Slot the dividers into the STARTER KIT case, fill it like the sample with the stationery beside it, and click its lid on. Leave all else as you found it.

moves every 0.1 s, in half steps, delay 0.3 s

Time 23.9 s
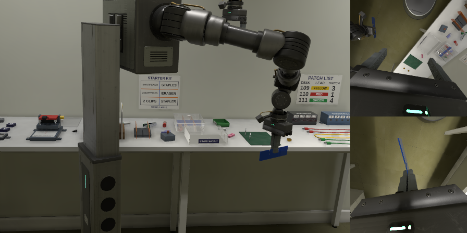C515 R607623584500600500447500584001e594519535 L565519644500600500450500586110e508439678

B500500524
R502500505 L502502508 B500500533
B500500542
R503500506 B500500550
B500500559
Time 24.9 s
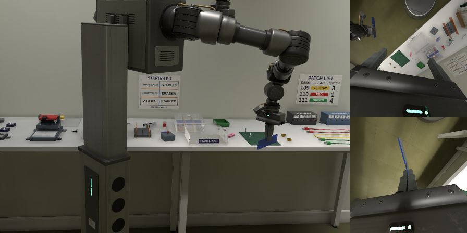C515 R608623622500600500428500569001e607519568 L552519669500600500430500572110e493439689

B500500585
B500500586
B500500586
B500500585
B500500581
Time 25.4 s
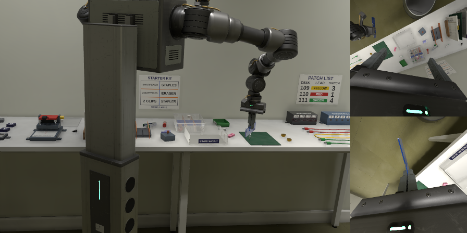C515 R596623665500600500411500545001e612519612 L529519694500600500412500548110e467439696

B500500577
B500500572
B500500566
B500500559
B500500552
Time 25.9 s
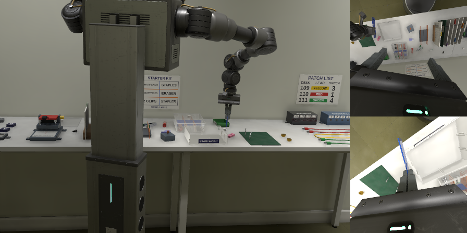C515 R573623703500600500401500517001e602519658 L500519711500600500402500521110e440439695

R501500498 B500500544
L503500499 B500500535
R504500497 B500500525
L504500497 B500500515
R505498496
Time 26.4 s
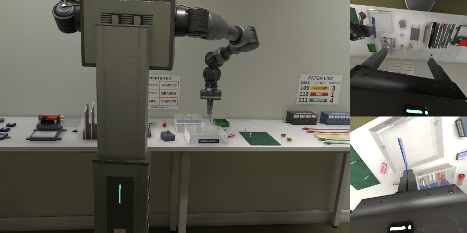C515 R552623723500600500400500498001e589519686 L479519717500600500400500502110e422439689

L504500497
hold
hold
hold
R498500499
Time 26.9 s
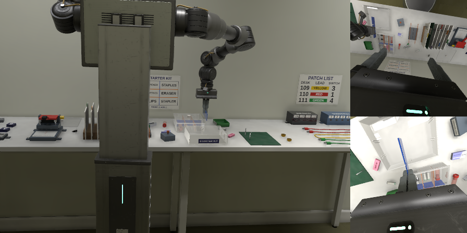C515 R548623726500600500400500494001e585519692 L475519718500600500400500498110e418439687

R500502488500498500500
R501506473
R503514449500494500500
R503522427500492500500
R504530418500490500500
